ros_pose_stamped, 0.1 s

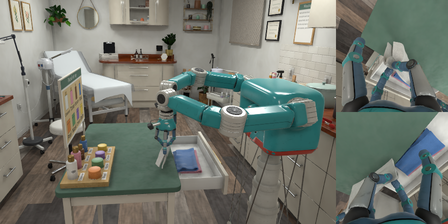R 549 -52 955, 0 0 -100, -99 13 0, 1, tips 0 -8 121, 75 0 121, 0 6 119, -83 0 119. L 580 156 957, 0 -1 -100, 99 -14 0, 0, tips 0 9 119, 76 0 121, 0 -5 119, -76 0 122. Base. Camera 686 1209 1426, -10 -95 -29, -99 10 2
right_pose: {position: {x: 0.5493, y: -0.0521, z: 0.9549}, orientation: {x: 0.659, y: -0.752, z: -0.001, w: 0.000}}
right_gripper: {position: 0.0006}
right_thumb: {thumb_x: 0.0000, thumb_y: -0.0077, thumb_z: 0.1209}
right_index: {index_x: 0.0755, index_y: 0.0000, index_z: 0.1214}
right_middle: {middle_x: 0.0000, middle_y: 0.0063, middle_z: 0.1187}
right_ring: {ring_x: -0.0826, ring_y: 0.0000, ring_z: 0.1191}
left_pose: {position: {x: 0.5801, y: 0.1555, z: 0.9570}, orientation: {x: 0.753, y: 0.658, z: -0.003, w: 0.006}}
left_gripper: {position: 0.0004}
left_thumb: {thumb_x: 0.0000, thumb_y: 0.0088, thumb_z: 0.1191}
left_index: {index_x: 0.0757, index_y: 0.0000, index_z: 0.1215}
left_middle: {middle_x: 0.0000, middle_y: -0.0050, middle_z: 0.1190}
left_ring: {ring_x: -0.0756, ring_y: 0.0000, ring_z: 0.1217}
base: {forward: 0.0000, left: 0.0000, turn_left: 0.000}

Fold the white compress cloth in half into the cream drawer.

right_pose: {position: {x: 0.5494, y: -0.0517, z: 0.9550}, orientation: {x: 0.659, y: -0.752, z: -0.001, w: 0.001}}
right_gripper: {position: 0.0000}
right_thumb: {thumb_x: 0.0000, thumb_y: 0.0110, thumb_z: 0.1074}
right_index: {index_x: 0.0751, index_y: 0.0000, index_z: 0.1215}
right_middle: {middle_x: 0.0000, middle_y: -0.0169, middle_z: 0.1013}
right_ring: {ring_x: -0.0841, ring_y: 0.0000, ring_z: 0.1183}
left_pose: {position: {x: 0.5801, y: 0.1559, z: 0.9572}, orientation: {x: 0.754, y: 0.657, z: -0.003, w: 0.006}}
left_gripper: {position: 0.0000}
left_thumb: {thumb_x: 0.0000, thumb_y: -0.0061, thumb_z: 0.1091}
left_index: {index_x: 0.0753, index_y: 0.0000, index_z: 0.1217}
left_middle: {middle_x: 0.0000, middle_y: 0.0175, middle_z: 0.1001}
left_ring: {ring_x: -0.0757, ring_y: 0.0000, ring_z: 0.1222}
base: {forward: -0.0410, left: 0.0028, turn_left: -0.051}
